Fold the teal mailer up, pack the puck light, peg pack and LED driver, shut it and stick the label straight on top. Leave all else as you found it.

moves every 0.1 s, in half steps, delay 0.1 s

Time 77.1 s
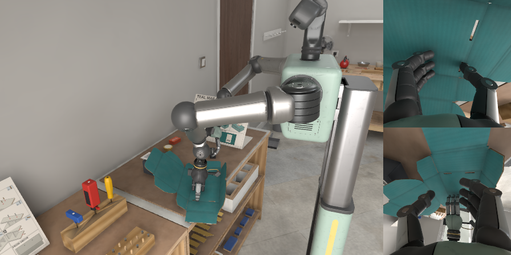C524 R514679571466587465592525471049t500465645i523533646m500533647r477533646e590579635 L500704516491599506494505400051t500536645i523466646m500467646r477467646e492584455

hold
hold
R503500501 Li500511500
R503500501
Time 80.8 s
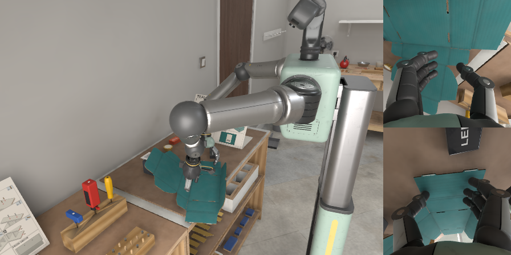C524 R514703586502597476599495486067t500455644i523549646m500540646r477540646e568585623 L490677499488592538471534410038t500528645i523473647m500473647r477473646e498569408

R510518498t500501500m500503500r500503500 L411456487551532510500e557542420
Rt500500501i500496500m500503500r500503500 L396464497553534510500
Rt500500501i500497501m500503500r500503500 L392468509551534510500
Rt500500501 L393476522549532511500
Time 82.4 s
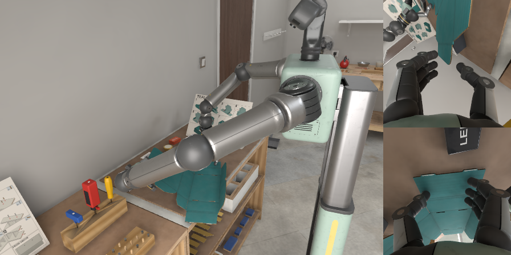C524 R515703586502597476599495486072t500455644i523547646m500545646r477545646e568586623 L443664506513538592432571480038t500528645i523473647m500473647r477473646e500592412

hold
L503510525t500499500i500501500m500501500
L507520547t500496500i500504500m500504500r500504500
L510522554t500495500i500505500m500505500
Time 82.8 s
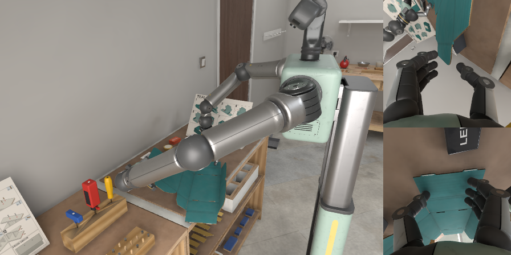C524 R515703586502597476599495486072t500455644i523547646m500545646r477545646e568586623 L443665508513538592432571480038t500528645i523473647m500473647r477473646e499593413

L507520547t500495500i500505500m500505500r500505500
L505514536t500495500i500505500m500505500r500505500
L504510526t500495500i500505500m500505500r500504500
L504506516t500495500i500505500m500505500r500505500
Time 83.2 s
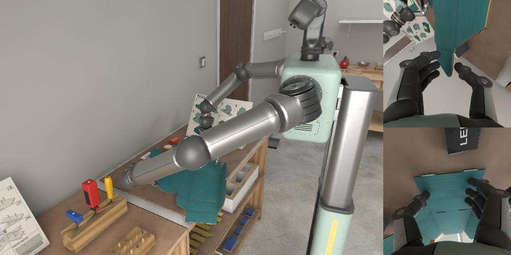C524 R515703586502597476599495486072t500455644i523547646m500545646r477545646e568586623 L445669519513537592432571481027t500523645i523479647m500478647r477478646e498597420

L503502507t500495500i500505500m500505500r500504500
Lt500495500i500505500m500505500r500504500
Lt500495500i500505500m500505500r500505500
Lt500495500i500505500m500505500
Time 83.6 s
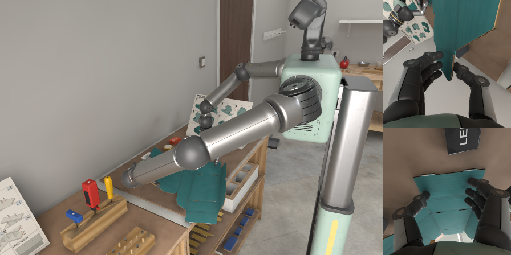C524 R515703586502597476599495486072t500455644i523547646m500545646r477545646e568586623 L445670521513538592432571480016t500518645i523484647m500484647r477483646e498598422

Lt500495500i500505500m500505500r500505500
Lt500495500i500505500m500505500r500505500
Lt500495500i500505500m500505500r500505500
Lt500495500i500506500m500505500r500505500
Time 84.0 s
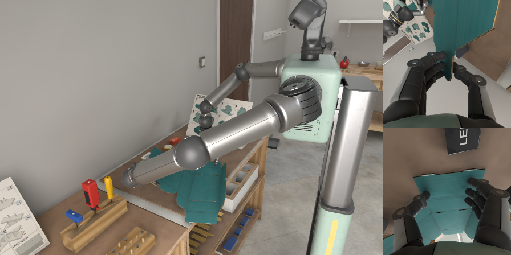C524 R515703586502597476599495486072t500455644i523547646m500545646r477545646e568586623 L445670521513538592432571480004t500512645i523491647m500490647r477489647e498598422

Lt500501500m500505500r500505500
Lt500494497i500503498m500503498r500503498
Lt500488494i500505497m500505497r500505497
Lt500481490i500506496m500507496r500506496
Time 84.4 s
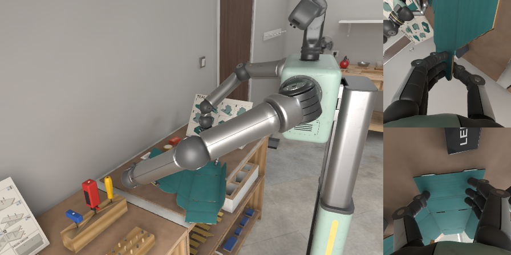C524 R515703586502597476599495486072t500455644i523547646m500545646r477545646e568586623 L445670521513538592432571480002t500512645i523494647m500493647r477492647e498598422

L502498499t500483492
Li500507497m500508497r500508497
hold
hold
L535470495510508520500m500508496
